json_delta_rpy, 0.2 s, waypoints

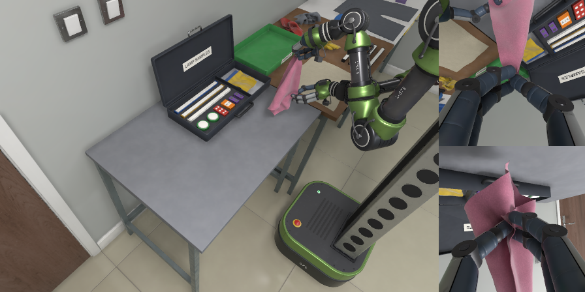R 429 32 961, 74 48 -46, -55 84 -1, 0, tips 0 -7 147, 12 4 148, -12 3 147. L 459 51 1161, 42 -30 -86, 69 71 10, 0, tips 0 6 145, 12 -4 147, -12 -3 147. Base. Camera 115 1000 1761, 37 -52 -77, -77 -63 5

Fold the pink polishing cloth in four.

{"right": {"position": {"x": -1.7, "y": -15.8, "z": 6.5}, "rotation": {"roll": -3.6, "pitch": 4.1, "yaw": 5.4}, "thumb": {"thumb_x": 0.0, "thumb_y": 15.4, "thumb_z": -7.3}, "index": {"index_x": 0.0, "index_y": -13.4, "index_z": -6.5}, "middle": {"middle_x": 0.0, "middle_y": -10.1, "middle_z": -5.1}}, "left": {"position": {"x": -4.6, "y": 5.9, "z": -4.6}, "rotation": {"roll": -2.1, "pitch": 1.4, "yaw": 3.0}, "thumb": {"thumb_x": 0.0, "thumb_y": -11.5, "thumb_z": -5.4}, "index": {"index_x": 0.0, "index_y": 10.3, "index_z": -4.7}, "middle": {"middle_x": 0.0, "middle_y": 9.7, "middle_z": -4.6}}}
